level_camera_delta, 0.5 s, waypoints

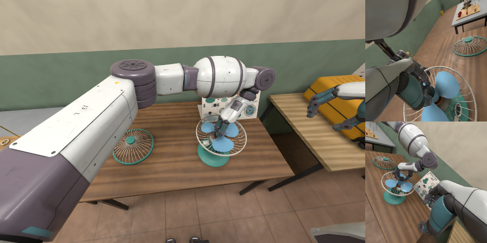R 487 338 291, -1 100 0, -55 -1 83, 54, tips 21 21 153, 34 95 155, 9 95 154. L 194 502 377, 0 100 1, 66 -1 75, 26, tips 21 -34 153, 34 -82 155, 8 -78 155. Camera 759, 0 77 64, 100 0 0

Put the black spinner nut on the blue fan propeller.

R500500501500499500501t500500500i500500500m500500500 L498501503500373498508t501504500i500496499m500494500
